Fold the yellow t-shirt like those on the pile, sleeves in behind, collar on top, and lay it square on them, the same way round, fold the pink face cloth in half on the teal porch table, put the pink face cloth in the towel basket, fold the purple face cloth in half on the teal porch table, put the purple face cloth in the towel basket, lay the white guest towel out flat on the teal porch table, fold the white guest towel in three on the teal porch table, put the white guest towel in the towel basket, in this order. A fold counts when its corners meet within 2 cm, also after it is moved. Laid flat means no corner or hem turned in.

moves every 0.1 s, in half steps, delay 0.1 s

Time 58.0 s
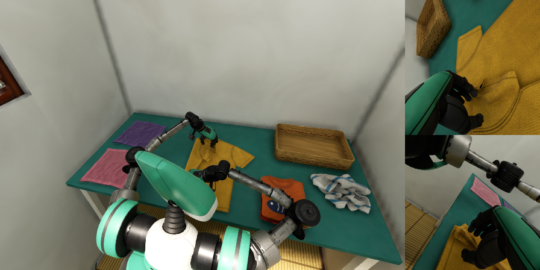C538 R483690389476597507407475527033t515523625i521570625m504570626r487571622l472573609e590675348 L505696473488595529402483512032t515477625i521430625m504430625r487429621l472428609e425665414

L494526501
L496524502
L500522498
L511518495
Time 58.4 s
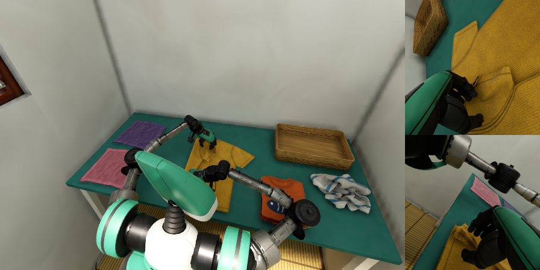C538 R483690389476597507407475527033t515523625i521570625m504570626r487571622l472573609e590675348 L504702473487595529402483513032t515477625i521430625m504430625r487429621l472428609e423668415

L519510494
L525504494e516494497
L525500494
L525498494
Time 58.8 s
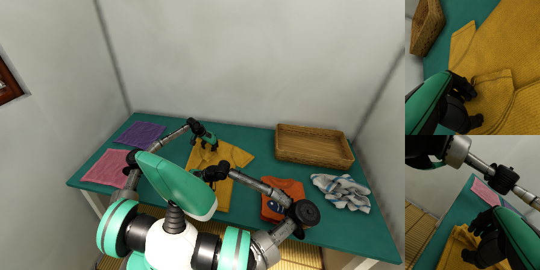C538 R483690389476597507407475527033t515523625i521570625m504570626r487571622l472573609e590675348 L509704472487595529402483513032t515477625i521430625m504430625r487429621l472428609e426667415

L525500492
L525500492
L527498492
L525498494
